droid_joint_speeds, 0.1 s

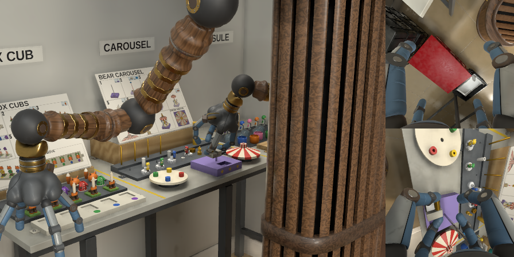R joints 90 38 -127 132 10 -80 93, 528 -156 923, 52 10 -85, 67 -67 33, 58, tips 0 -42 179, 36 0 176, 0 36 176, -43 5 178. L joints -3 43 101 117 -43 -102 -23, 249 653 900, 0 0 -100, 0 -100 0, 195, tips 0 110 179, 110 0 179, 0 -110 179, -110 0 179. Torso joints 483. Base. Camera -886 1140 1487, 73 -63 -25, -65 -76 0

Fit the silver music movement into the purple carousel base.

[0.00, 0.41, -0.21, 0.11, 0.02, 0.28, 0.49, 0.78, 0.000, 0.000, 0.000, 0.000, 0.000, 0.000, 0.000, 0.000, 0.000, 0.000, 0.000, 0.000, 0.01, 0.01, -0.02, 0.01, -0.01, -0.02, 0.00, 0.00, 0.000, 0.000, 0.000, 0.000, 0.000, 0.000, 0.000, 0.000, 0.000, 0.000, 0.000, 0.000, -0.010, 0.000, 0.000, 0.00]
